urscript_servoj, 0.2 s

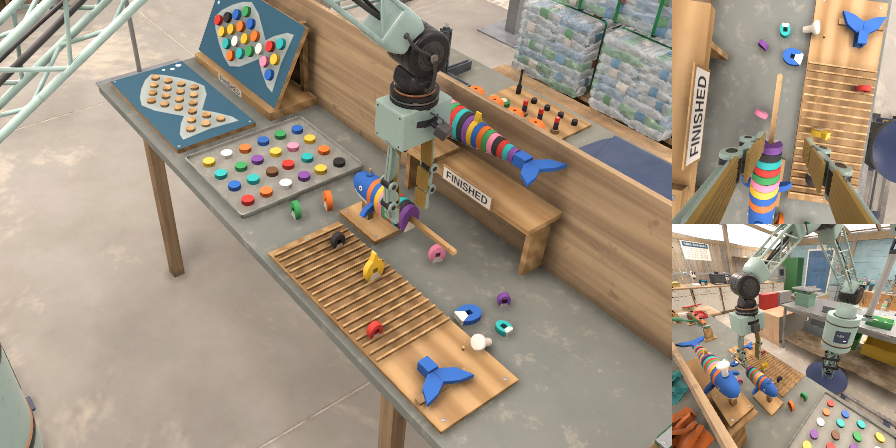R joints 38 50 82 -1 48 81, 738 -566 154, 0 -2 -100, -88 48 0, 65. Torso joints 187. Base. Camera -346 -917 1027, 70 33 -63, 43 -90 0
servoj([0.6686, 0.8652, 1.4359, -0.0213, 0.8331, 1.4207])
rq_move(160)
set_torso([0.187])
set_base([0.000, 0.000, 0.0000])

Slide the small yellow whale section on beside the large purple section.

servoj([0.6929, 0.8191, 1.5525, -0.0177, 0.7716, 1.3948])
